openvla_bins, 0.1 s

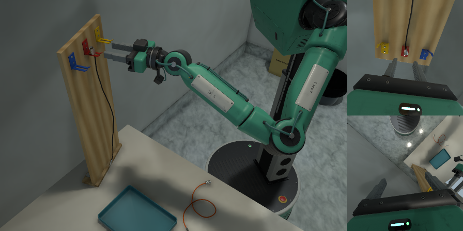R -92 -466 1108, -2 72 70, 29 67 -68, 110. L -186 -198 997, -95 -21 21, -30 65 -70, 44. Camera 1163, 2 -72 -70

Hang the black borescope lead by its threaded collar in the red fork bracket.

128 128 128 128 128 128 255 138 130 125 128 128 128 103
